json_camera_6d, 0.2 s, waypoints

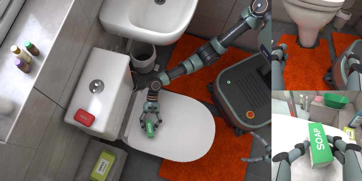R 74 195 1338, -7 97 24, -100 -5 -6, 32, tips 0 -24 146, 12 25 147, -12 24 147. L 602 300 1357, -71 -18 68, 35 -93 12, 126, tips 0 75 145, 12 -74 147, -12 -74 147. Camera 1809, -7 -31 -95
{"right": {"position": [0.074, 0.195, 1.338], "rotation": [0.050, 0.239, -0.970, -0.996, -0.054, -0.065], "gripper": 0.032, "thumb": [0.000, -0.024, 0.146], "index": [0.012, 0.025, 0.147], "middle": [-0.012, 0.024, 0.147]}, "left": {"position": [0.602, 0.300, 1.357], "rotation": [-0.610, -0.319, -0.725, 0.350, -0.930, 0.115], "gripper": 0.126, "thumb": [0.000, 0.075, 0.145], "index": [0.012, -0.074, 0.147], "middle": [-0.012, -0.074, 0.147]}}

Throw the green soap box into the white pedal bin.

{"right": {"position": [0.074, 0.194, 1.337], "rotation": [0.049, 0.239, -0.970, -0.997, -0.053, -0.064], "gripper": 0.016, "thumb": [0.000, -0.023, 0.145], "index": [0.012, 0.022, 0.147], "middle": [-0.012, 0.021, 0.147]}, "left": {"position": [0.602, 0.299, 1.357], "rotation": [-0.609, -0.320, -0.725, 0.350, -0.929, 0.116], "gripper": 0.126, "thumb": [0.000, 0.075, 0.145], "index": [0.012, -0.074, 0.147], "middle": [-0.012, -0.074, 0.147]}}
